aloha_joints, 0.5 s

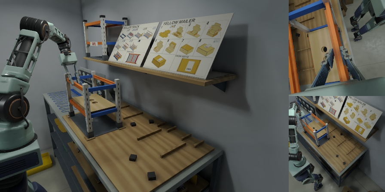R joints -41 32 20 72 -26 98 -29, 379 338 322, 6 -42 -91, -100 -1 -6, 23. Torso joints 407. Base. Camera 70 -777 568, 59 75 -30, 79 -62 1
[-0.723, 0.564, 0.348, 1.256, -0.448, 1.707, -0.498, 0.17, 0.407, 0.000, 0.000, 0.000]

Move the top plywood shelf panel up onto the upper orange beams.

[-0.725, 0.565, 0.348, 1.253, -0.448, 1.711, -0.497, 0.27, 0.407, 0.000, 0.000, 0.000]
